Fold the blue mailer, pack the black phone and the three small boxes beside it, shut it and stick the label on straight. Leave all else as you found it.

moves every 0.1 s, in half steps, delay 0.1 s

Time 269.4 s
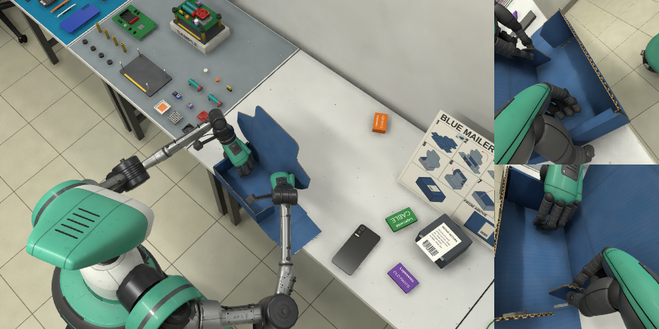C561 R498909447502600503491498600000t515538624i517554626m506545563r490543556l478542551e494871339 L460920478490599512434484574054t515489624i521422625m504419625r487418622l473415610e380883456

Rt500498500i499503500 Li500490500m500496500
Rt500492500i499508500m500500502r500499502l500499502 Lm500496500
Rt499488500i498513500m500499507r500500504l500498506 Li500489500m499496500
Rt499489500m500500506r500499504 Li500489500m499496501
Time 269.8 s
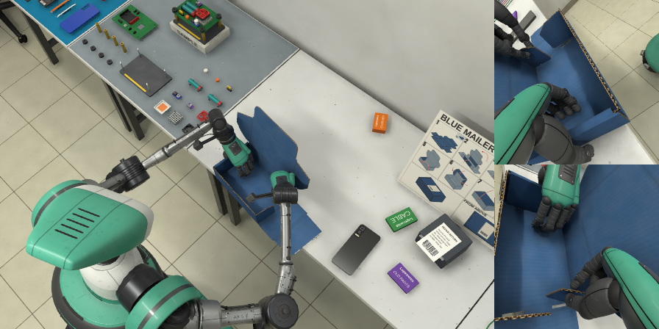C561 R498907447502600503491497600004t516533625i516559625m507545564r490542557l478541552e495870339 L460920478490599512434484574054t515488624i521421625m504418625r487418622l473415610e380883456

Ri499507500m500500503r500498506l501499509 Li501488500
R502490501m500498504r500498505l501499508
R501464498i500501500m500498504r500499504 Li501487501
R500440496m500500505l500500504
